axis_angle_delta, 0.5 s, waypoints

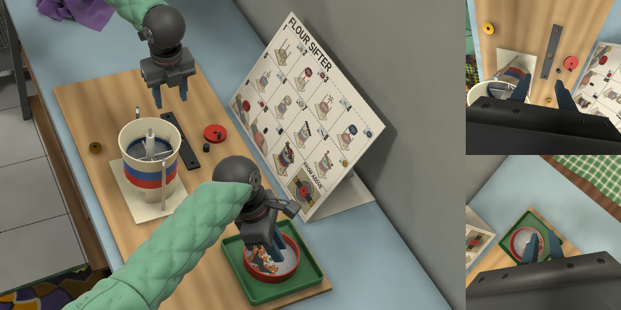R 958 -34 158, 46 -9 -88, -19 -98 0, 20. L 725 351 187, 8 4 -100, 91 41 9, 48. Base. Camera 779 -906 1369, 5 68 -73, 100 0 7

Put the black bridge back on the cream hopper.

right position: 0.0 0.0 0.0; rotation: 0.90 -0.43 -0.06 0.1
left position: 2.3 3.4 -12.5; rotation: -0.43 0.89 -0.11 4.3
base: 0.0 0.0 0.0
